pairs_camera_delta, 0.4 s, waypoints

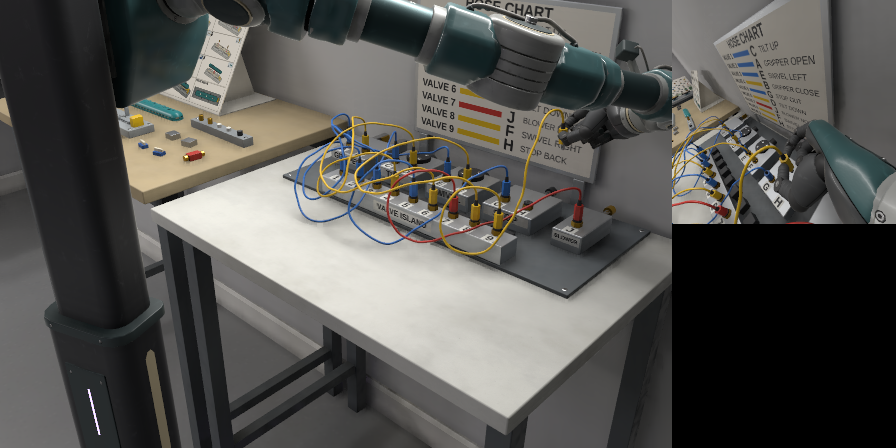R 376 -146 1166, -73 45 51, 32 -44 84, 1, tips 17 36 106, 19 59 107, 7 46 62, -10 44 56, -22 42 51. Base. Camera 600, -2 -89 -46

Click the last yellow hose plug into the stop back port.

position x=+1 y=+71 z=+37 grip=-1 thumb thumb_x=+1 thumb_y=+7 thumb_z=-3 index index_x=+1 index_y=-8 index_z=-5 middle middle_x=+0 middle_y=+0 middle_z=+0 ring ring_x=+0 ring_y=+0 ring_z=+0 little little_x=+1 little_y=+0 little_z=+0 | base forward=+0 left=+0 turn_left=+0.0
